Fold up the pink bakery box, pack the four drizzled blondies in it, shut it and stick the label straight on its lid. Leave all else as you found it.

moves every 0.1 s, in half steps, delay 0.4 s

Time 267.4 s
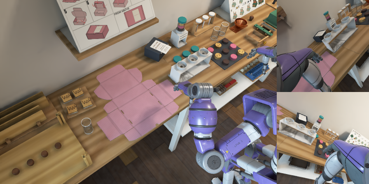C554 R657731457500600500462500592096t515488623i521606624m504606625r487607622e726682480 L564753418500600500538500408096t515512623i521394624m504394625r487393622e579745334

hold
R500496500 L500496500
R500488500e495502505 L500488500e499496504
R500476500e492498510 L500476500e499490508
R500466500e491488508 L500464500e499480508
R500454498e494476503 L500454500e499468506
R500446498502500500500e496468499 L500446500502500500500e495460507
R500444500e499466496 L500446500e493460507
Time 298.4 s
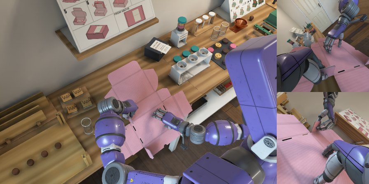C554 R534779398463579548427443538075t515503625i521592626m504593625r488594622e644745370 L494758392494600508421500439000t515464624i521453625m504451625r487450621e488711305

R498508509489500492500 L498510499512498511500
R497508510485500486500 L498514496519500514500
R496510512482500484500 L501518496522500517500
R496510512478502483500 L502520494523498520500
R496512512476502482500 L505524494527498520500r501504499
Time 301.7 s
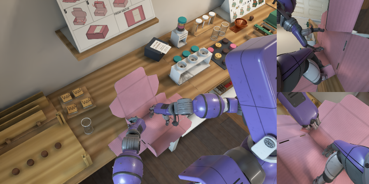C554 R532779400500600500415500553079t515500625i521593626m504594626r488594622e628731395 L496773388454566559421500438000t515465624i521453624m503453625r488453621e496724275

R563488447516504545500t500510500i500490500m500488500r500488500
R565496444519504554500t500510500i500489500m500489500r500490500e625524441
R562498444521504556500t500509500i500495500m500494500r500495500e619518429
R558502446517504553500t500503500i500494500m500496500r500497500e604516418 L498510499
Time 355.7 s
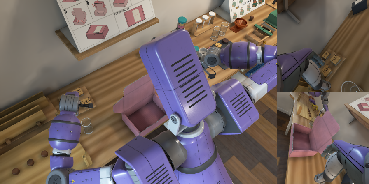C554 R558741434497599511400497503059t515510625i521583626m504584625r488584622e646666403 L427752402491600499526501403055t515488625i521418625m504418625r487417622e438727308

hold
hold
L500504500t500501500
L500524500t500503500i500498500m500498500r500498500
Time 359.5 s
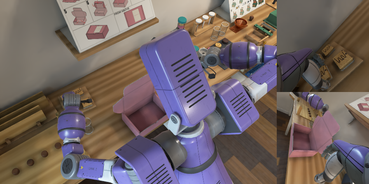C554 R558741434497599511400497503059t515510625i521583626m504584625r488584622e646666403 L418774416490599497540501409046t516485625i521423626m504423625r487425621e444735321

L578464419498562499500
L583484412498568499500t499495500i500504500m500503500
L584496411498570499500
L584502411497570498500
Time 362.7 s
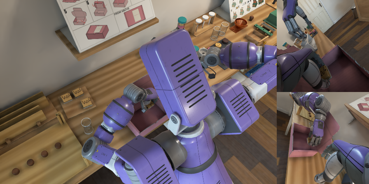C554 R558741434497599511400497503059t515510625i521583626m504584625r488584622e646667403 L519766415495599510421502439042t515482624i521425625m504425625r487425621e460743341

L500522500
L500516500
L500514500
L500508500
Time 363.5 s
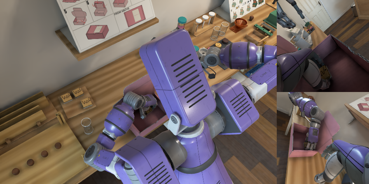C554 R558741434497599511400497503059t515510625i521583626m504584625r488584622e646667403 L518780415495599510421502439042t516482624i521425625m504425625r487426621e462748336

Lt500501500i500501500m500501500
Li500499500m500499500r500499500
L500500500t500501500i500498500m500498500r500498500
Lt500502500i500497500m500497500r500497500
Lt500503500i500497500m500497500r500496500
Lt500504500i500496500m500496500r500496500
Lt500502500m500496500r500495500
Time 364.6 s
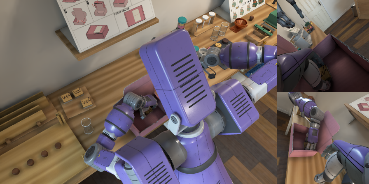C554 R558741434497599511400497503059t515510625i521583626m504584625r488584622e646667403 L518780415495599510421502439051t515487624i521421625m504421625r487421621e463748336

L501436498
L504426495
L498418483
L483412464
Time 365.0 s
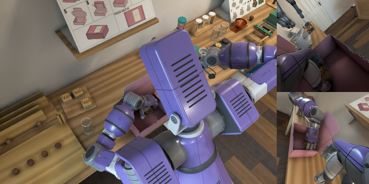C554 R558741434497599511400497503059t515510625i521583626m504584625r488584622e646667403 L518779415495599510421502439054t515488624i521419625m504419625r487418621e462748336

L456432446
L427464431
L407488421497498500500
L402496417
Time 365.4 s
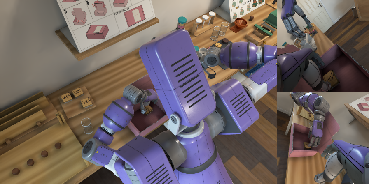C554 R558741434497599511400497503059t515510625i521583626m504584625r488584622e646667403 L518764414495599510421502439055t515488624i521419625m504419625r487418621e460743340

L401496416
L402498417
L403498420499500502500
L400496420
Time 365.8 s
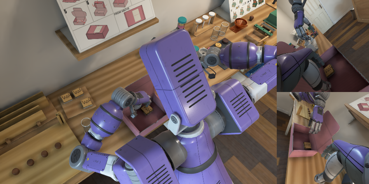C554 R558741434497599511400497503059t515510625i521583626m504584625r488584622e646667403 L505754400495599510421502439055t515488624i521419625m504419625r487418621e449738328

L396496438497492500500
L387496466497478500500
L387498509499462502500
L394498552499450502500
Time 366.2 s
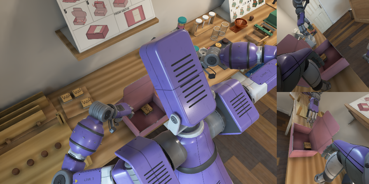C554 R558741434497599511400497503059t515510625i521583626m504584625r488584622e646667403 L484753382495599510421502438055t515488624i521419625m504419625r487418621e440731301

L406500582500444500500
L415500594502442501500
L420500597502440501500
L421500598502440501500
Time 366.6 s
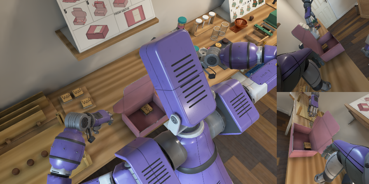C554 R558741434497599511400497503059t515510625i521583626m504584625r488584622e646667403 L461752375493599508432501427055t515488624i521419625m504419625r487418621e438720284

L419500602502440501500
L420500600500440503500
L419502602500440503500
L422504601502440504500
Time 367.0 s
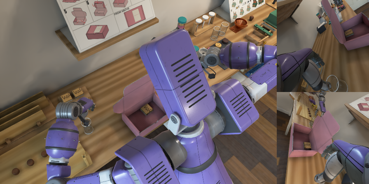C554 R558741434497599511400497503059t515510625i521583626m504584625r488584622e646666403 L442752393491599504467501406055t515488624i521419625m504419625r487418621e437725298

L425520597503442502500
L435546584503446502500
L447562568500454503500
L464558550502466504500
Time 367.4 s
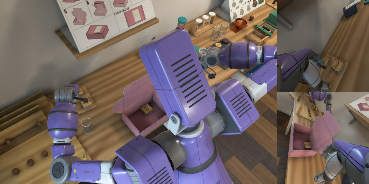C554 R558741434497599511400497503059t515510625i521583626m504584625r488584622e646666403 L426752411490600500505501400055t515488624i521419625m504419625r487418621e438726319

L481538531502480504500
hold
L501502506
hold
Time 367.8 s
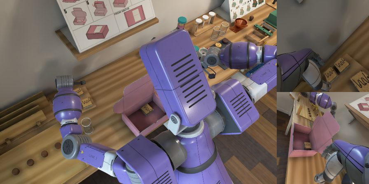C554 R558741434497599511400497503059t515510625i521583626m504584625r488584622e646666403 L409761430491600496548501412055t515488624i521419625m504419625r487418621e445725340

hold
hold
L500522503t500502500i500497500m500497500r500497500
L500544503
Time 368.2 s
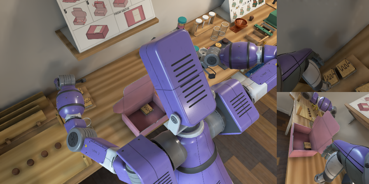C554 R558741434497599511400497503059t515510625i521583626m504584625r488584622e646666403 L406766434490599496556502417055t515488624i521419625m504419625r487418621e448724345

L502544501
L500530500
L500522500
L500522500
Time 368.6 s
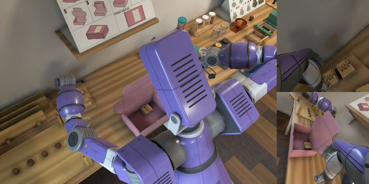C554 R558741434497599511400497503059t515510625i521583626m504584625r488584622e646666403 L406768434490599496556502417056t515489624i521418625m504418625r487417621e449725345

L500522500
L500520500
L500510500
hold
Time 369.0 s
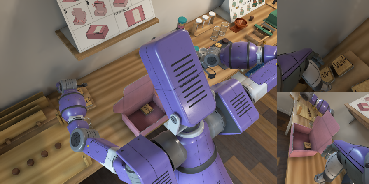C554 R558741434497599511400497503059t515510625i521583626m504584625r488584622e646667403 L406775434490599496556502417059t515490624i521416625m504416625r487415621e451727346

hold
hold
Lt500493500i500506500m500506500r500506500
Lt500487500i500511500m500511500r500511500
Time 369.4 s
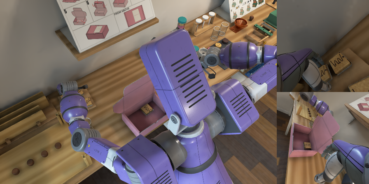C554 R558741434497599511400497503059t515510625i521583626m504584625r488584622e646667403 L407779435490599496555502417059t515490624i521416625m504416625r487415621e451728346

Li500512500m500512500r500512500
Lt500498500i500500499m500499500r501500500
Lt500494499i500499499m500497499r501500500
Lr501500500
Lt499493499i500503500m500502499r500501500
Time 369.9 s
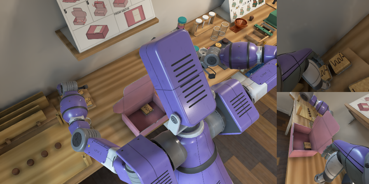C554 R558741434497599511400497503059t515510625i521583626m504584625r488584622e646667403 L406779434490599496555502417049t515486624i521422626m504422626r487422621e451728346

Li500505500r500501500
L500490500t499495500
L500472500i500503500m500502500e488488493
L505454496500504500500e481486485
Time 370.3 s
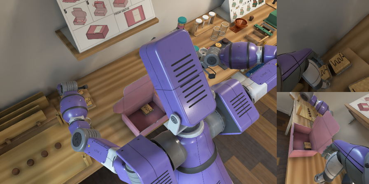C554 R558741434497599511400497503059t515510625i521583626m504584625r488584622e646667403 L406779434490599496555502417048t516484624i521421625m504420625r488421622e451728346

L511444489500510500500t500494499i500503500
L521432476500518500500
L532416462500528500500
L547416443498540499500
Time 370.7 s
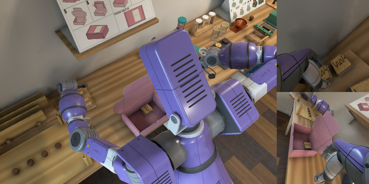C554 R558741434497599511400497503059t515510625i521583626m504584625r488584622e646667403 L407775434490599496555502417046t515483624i521422625m504422625r488421622e450727346

L564432423498550499500
L576462412498554499500
L582484404498558499500
L583498402497560498500e484496397
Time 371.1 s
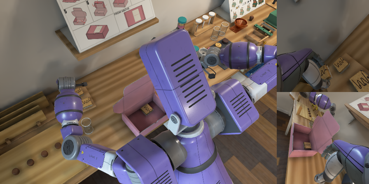C554 R558741434497599511400497503059t515510625i521583626m504584625r488584622e646667403 L412759428489599498541503409045t515482624i521422625m504422625r488421622e445726337

L584500401497562498500
L583500402497560498500t501496500i500504500m500502500
L583502402497560498500
L583502402498560499500
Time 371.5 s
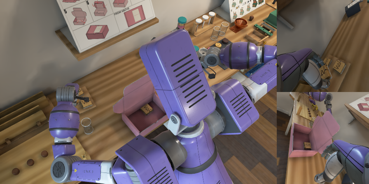C554 R558741434497599511400497503059t515510625i521583626m504584625r488584622e646667403 L428752409488599502502502400044t515482624i521423625m504422625r488422622e438727317

L586502402500560497500
L591504419498558496500t500494500m500502500r500501500
L604508444497554498500
L612512483498542499500
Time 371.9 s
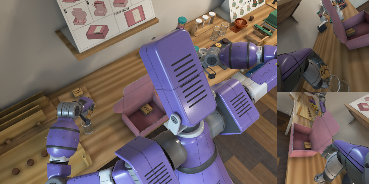C554 R558741434497599511400497503059t515510625i521583626m504584625r488584622e646666404 L446752389489599506458501409044t516482624i521423626m504423625r488422622e437724297

L608516530500524497500
L604520565500512497500
L597520580
L590518583501500498500
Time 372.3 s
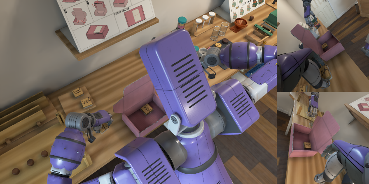C554 R558741434497599511400497503059t515510625i521583626m504584625r488584622e646666404 L466753374492599509426500433043t516481625i521423626m504423625r488422622e438721285

L589518581
L579516574
L563514559501500498500
L539508535
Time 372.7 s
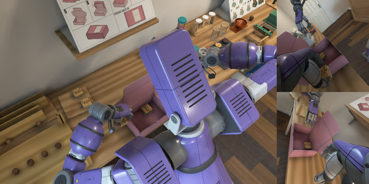C554 R558741434497599511400497503059t515510625i521583626m504584625r488584622e646666404 L488757387494599509421501439043t516481625i521423626m504423625r488423622e441733304

L516504515
hold
hold
hold
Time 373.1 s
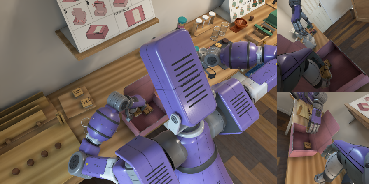C554 R558741434497599511400497503059t515510625i521583626m504584625r488584622e646666404 L504761401495599509421501439043t516481625i521424626m504423625r488423622e449740325

hold
L498524503
L495550506
L495558506
L498550503
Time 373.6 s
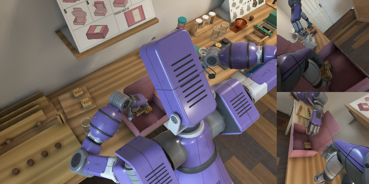C554 R558741434497599511400497503059t515510625i521583626m504584625r488584622e646666404 L505761402495599510421502439043t516481625i521424626m504423625r488423622e451741327

L499542502
L500540500
L500530500
L498520499
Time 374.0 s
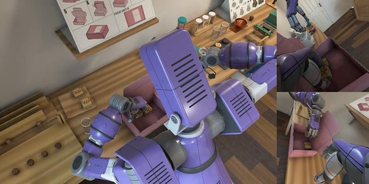C554 R558741434497599511400497503059t515510625i521583626m504584625r488584622e646666404 L504769403495599509421502439043t516481625i521424626m504423625r488423622e452744324

L500516500
L500514500
L500510500
hold
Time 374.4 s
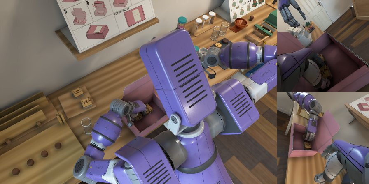C554 R558741434497599511400497503059t515510625i521583626m504584625r488584622e646666404 L504777404495599509421502439043t516481625i521424626m504423625r488423622e454746322

L501502498
hold
L500502500t499496499
Lt500499500i500501500m500501500
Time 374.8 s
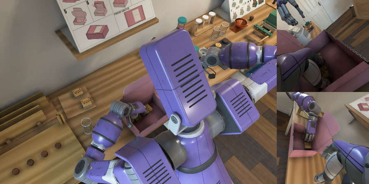C554 R558741434497599511400497503059t515510625i521583626m504584625r488584622e646666404 L504780404495599510421502439043t516481625i521424626m504423625r488423622e455747321

Lt500501500i500499500m500499500r500499500
Lt500501500i500498500m500498500r500498500
Lt500502500i500498500m500497500r500497500
Lt500503500i500497500m500497500r500497500
Lt500506500i500495500m500494500r500495500
Li500496500m500494500r500497500
Li500499500r500499500
Lm500499500
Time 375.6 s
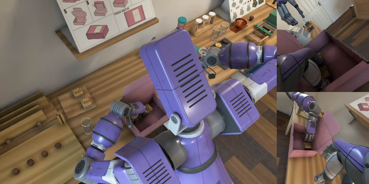C554 R558741434497599511400497503059t515510625i521583626m504584625r488584622e646666404 L504780404495599510421502439047t515483625i521421626m504421625r488420622e455747321

L500494500
L500472500
L500446500m501502500
L502428497
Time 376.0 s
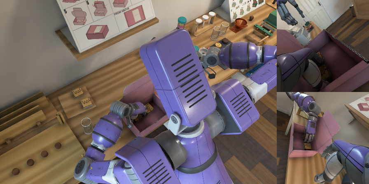C554 R558741434497599511400497503059t515510625i521583626m504584625r488584622e646666404 L504780404495599510421502439057t515488625i521418626m503415625r488417622e455747321

L503420490m500502500
L489414471
L465420450
L436448433
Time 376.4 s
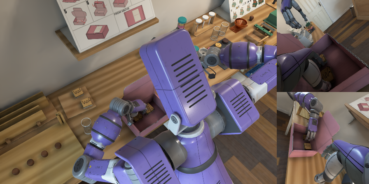C554 R558741434497599511400497503059t515510625i521583626m504584625r488584622e646666404 L504774404495599510421502439056t515488625i521418626m504416625r488418622e453745322

L414478421
L404492415497500500500
L401494416499498502500
L395494429499492502500
